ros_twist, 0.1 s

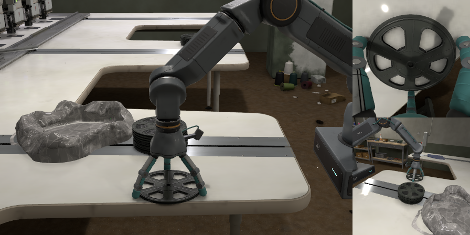R 612 198 7, 0 0 -100, -10 100 -1, 142, tips 0 -90 142, 79 46 141, -79 46 142. Camera 551 1206 552, 4 -94 -34, -100 -4 -1

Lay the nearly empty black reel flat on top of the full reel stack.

twist: {linear: {x: 0.000, y: 0.000, z: 0.000}, angular: {x: 0.00, y: 0.00, z: 0.00}}
gripper: {position: 0.120}
thumb: {thumb_x: 0.000, thumb_y: 0.087, thumb_z: 0.028}
index: {index_x: -0.113, index_y: -0.060, index_z: 0.027}
middle: {middle_x: 0.115, middle_y: -0.067, middle_z: 0.032}
